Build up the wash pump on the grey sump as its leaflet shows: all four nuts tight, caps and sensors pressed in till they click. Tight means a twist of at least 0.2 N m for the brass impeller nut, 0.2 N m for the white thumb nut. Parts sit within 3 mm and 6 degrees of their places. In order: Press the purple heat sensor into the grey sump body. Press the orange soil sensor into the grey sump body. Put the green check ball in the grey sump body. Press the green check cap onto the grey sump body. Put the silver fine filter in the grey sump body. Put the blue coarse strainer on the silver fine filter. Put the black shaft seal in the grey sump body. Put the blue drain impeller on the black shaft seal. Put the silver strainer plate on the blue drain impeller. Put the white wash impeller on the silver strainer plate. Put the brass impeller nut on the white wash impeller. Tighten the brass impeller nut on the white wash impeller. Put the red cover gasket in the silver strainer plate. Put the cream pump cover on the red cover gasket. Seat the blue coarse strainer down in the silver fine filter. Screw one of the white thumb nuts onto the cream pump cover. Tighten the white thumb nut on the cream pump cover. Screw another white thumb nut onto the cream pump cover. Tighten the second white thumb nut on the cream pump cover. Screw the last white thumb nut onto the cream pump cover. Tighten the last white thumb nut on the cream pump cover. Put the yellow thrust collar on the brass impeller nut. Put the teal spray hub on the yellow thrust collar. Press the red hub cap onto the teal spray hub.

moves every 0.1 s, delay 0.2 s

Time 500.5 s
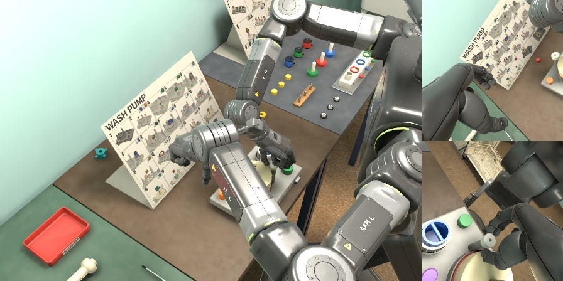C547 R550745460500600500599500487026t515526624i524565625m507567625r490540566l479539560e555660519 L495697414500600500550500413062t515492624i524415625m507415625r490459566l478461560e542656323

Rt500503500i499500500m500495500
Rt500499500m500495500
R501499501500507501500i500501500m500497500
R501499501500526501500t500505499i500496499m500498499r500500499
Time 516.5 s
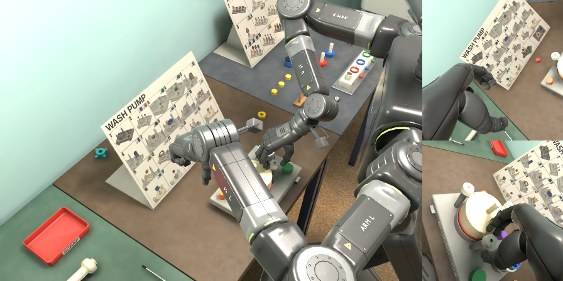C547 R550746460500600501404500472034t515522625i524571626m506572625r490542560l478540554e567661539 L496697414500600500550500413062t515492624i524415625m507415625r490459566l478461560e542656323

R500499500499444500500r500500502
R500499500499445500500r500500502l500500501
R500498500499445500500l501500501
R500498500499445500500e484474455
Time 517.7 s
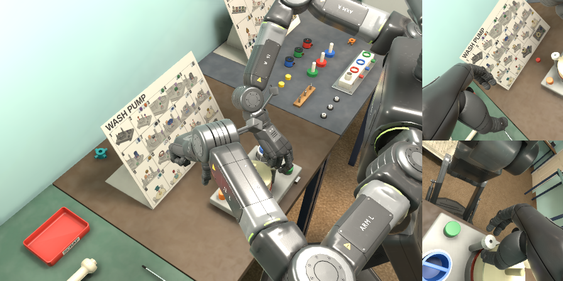C547 R550746461500600499587500452034t515522625i524571626m506572625r490540566l478539559e557653521 L495697414500600500550500413062t515492624i524415625m507415625r490459566l478461560e542656323

R501500499500488500500i500494500e497519497
Rt500506500i500494500m500495500
Rt500505500i500494500m500495500
R502500500500500500500t500500499i499496500m500495500
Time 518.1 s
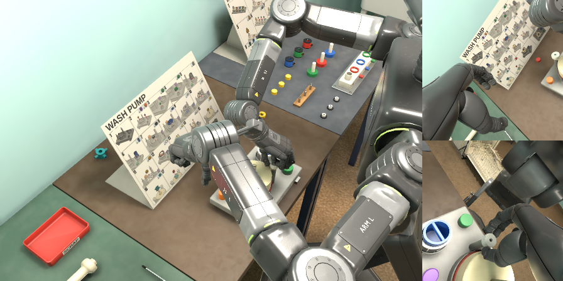C547 R550746460500600500599500487023t515528625i524565626m506567625r490540566l478539559e556661519 L496697413500600500550500414062t515492624i524415625m507415625r490459566l478461560e542655323

Ri499499499m501495500
R502499500500505500500t500507499i499496499m500499500
R501499500500524501500t501513497i499494498m500499498r500500498l501500499
R501499500500543501500t501518496i499492498m500497498r500500497l501500497
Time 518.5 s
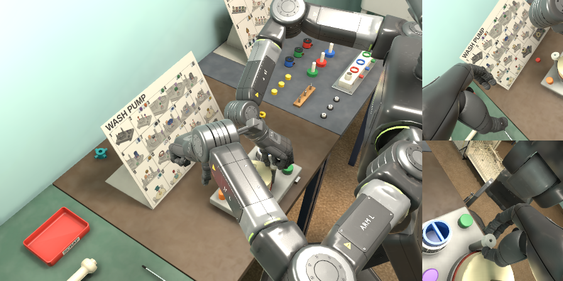C547 R550746460500600500599500487020t515527625i524563626m506562626r490540566l478539559e556661520 L496697414500600500550500413062t515492624i524415625m507415625r490459566l478461560e542655323

R501499501500553500500t502517495i499491497m500495497
R502499500499555500500m500495498r500500497l501500497
R502499500499556500500r500500497
R502499500499555500500t504516496l500500498
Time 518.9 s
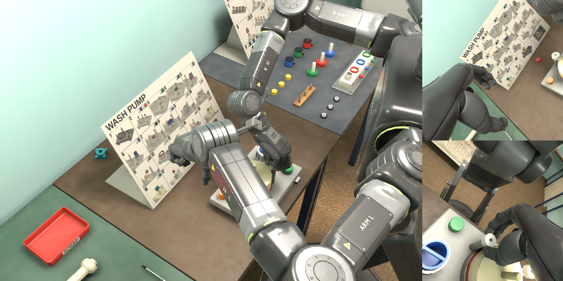C547 R550746461500600501575501434017t513530625i525562626m506562625r490540563l479539557e563659534 L495697414500600500550500413062t515492624i524415625m507415625r490459566l478461560e542655323

R502499500499554500500i498492498r500500497l500500498
R502499499500550500500
R502499499500535500500t505516496r500501497l500501498
R502499499500520500500
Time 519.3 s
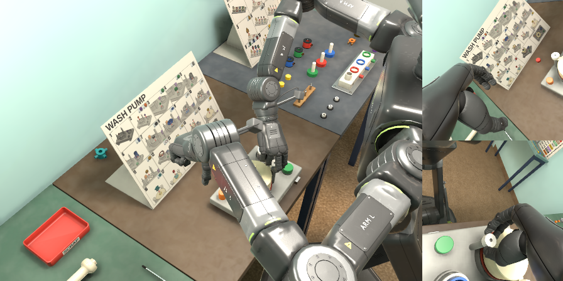C547 R550746461500600500508500400017t513530625i525562626m506562625r490540560l479539554e568646538 L496697414500600500550500414062t515492624i524415625m507415625r490459566l478461560e542655323

R502499499500511500500
R502499500500509501500t506517495m500497499r499501498l500501499
R502499499499508501500e499492491
R502499499500508501500e500497496
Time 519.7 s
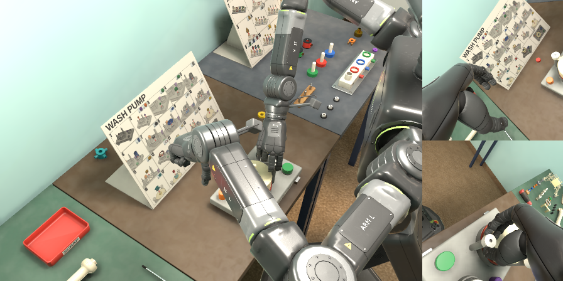C547 R550746460501600500479500402017t513529625i525561626m506561624r490541558l479540552e566636529 L495697414500600500550500414062t515492624i524415625m507415625r490459566l478461560e542655323

R502499499500509500500t506517495r500502499l500501499
R502499500501509500500
R502499499500508500500e499498497
R502499499500508500500
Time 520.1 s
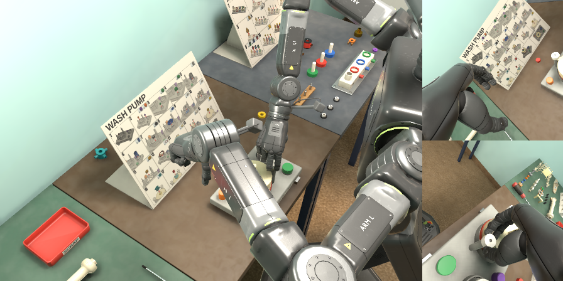C547 R550746461500600499465499406017t514529625i525561626m506562625r490543556l478542551e566635528 L496697414500600500550500413062t515492624i524415625m507415625r490459566l478461560e542656323

R502499499500508500500e499501499
R502499499500510500500
R502499498500525501500e497507500
R502499497500542501500e495524508
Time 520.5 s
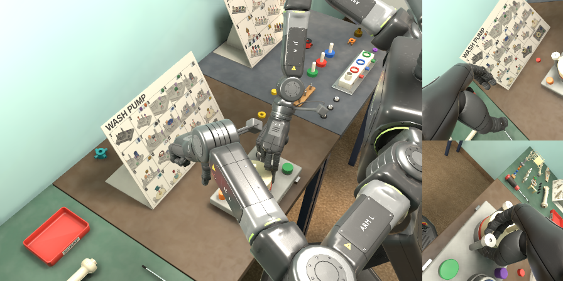C547 R550746461500600499454500411017t515530625i525562626m506562625r490543556l478542551e566635528 L495697414500600500550500414062t515492624i524415625m507415625r490459566l478461560e542656323

R502499498500552500500e494545517
R502499499501554499500e489554508
R502499499501555499500
R502499498501555500500
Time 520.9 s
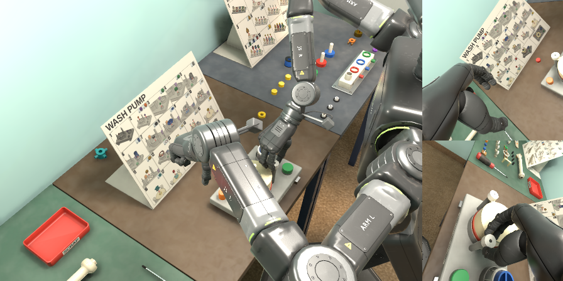C547 R550746461500600499412499452017t514529625i525561626m506561625r490543556l478542551e564649532 L496697414500600500550500413062t515492624i524415625m507415625r490459566l478461560e542656323

R501499498500555500500e478539466
R501499498500555500500
R501499498500556500500e486536465
R501499498501553500500t505513497i498493498
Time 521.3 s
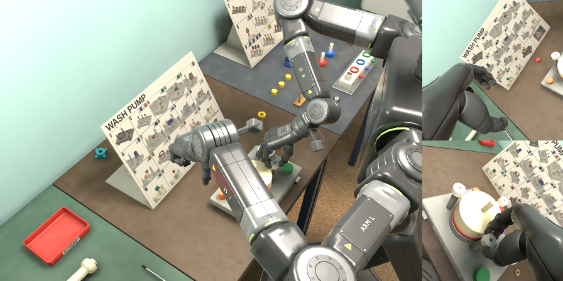C547 R550746461500600499404501527017t515530625i525562626m506562625r490543556l478542551e556665521 L496697413500600500550500414062t515492624i524415625m507415625r490459566l478461560e542656323

R501499498501536500500t502505499i499497499m500499500
R501499498500513500500t500499500i500501500m500501500
R500499499499484500500t500498500m500501500
R500500499500460500500t500498500i500501500m500502500e502472515
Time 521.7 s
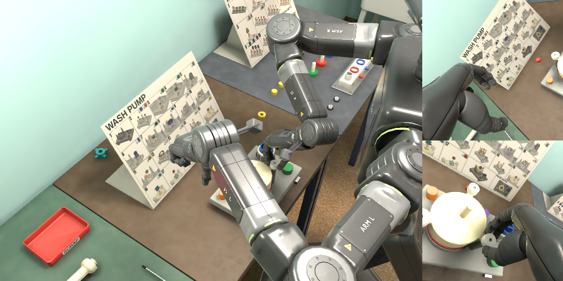C547 R550746461500600500437500578018t515529625i525563626m506562625r490543556l478542551e554675514 L495697413500600500550500413062t515492624i524415625m507415625r490459566l478461560e542656323

R500499499500447500500t500498500i500502500m500502500e508469526
R502499500500444500500t500495500i500506500m500505500r500499501l500500501
R502499500499445500500t500494499i500510499m500508500r500498504l500498504
R501500501500444500500t500496499i499506499m500506500r500499503l500499503e522466538
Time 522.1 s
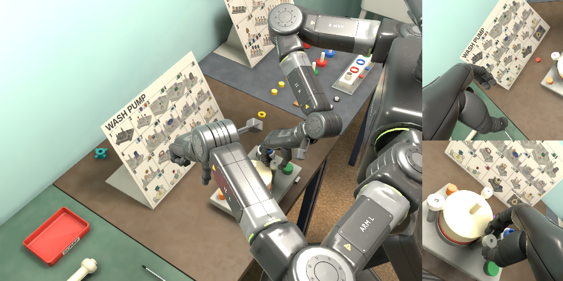C547 R550746460500600500406500534024t515527625i525565626m506565625r490543556l478542551e557665524 L496697414500600500550500413062t515492624i524415625m507415625r490459566l478461560e542655323

R501499501500444500500m500502500r500498506l500499504e524464533
R501499500499444500500i499499500r500499504e522462523
R501499500499444500500t500501500r500500504l501498504
R500499501499444500500r500500502
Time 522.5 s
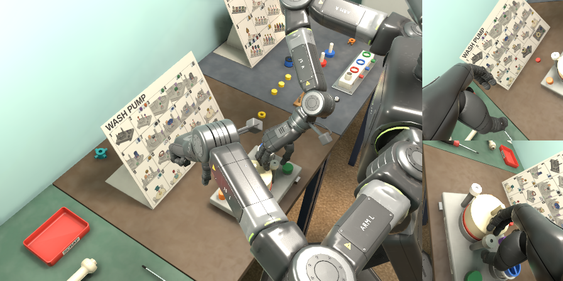C547 R550746460500600501410501457035t515522624i524572625m506571625r490541561l478541555e566651536 L496697414500600500550500413062t515492624i524415625m507415625r490459566l478461560e542656323

R500499501499445500500r500500502l501499503
R500499500499445500500r500500502
R500499500499445500500r500500502e488481468
R500498500499445499500e486498474
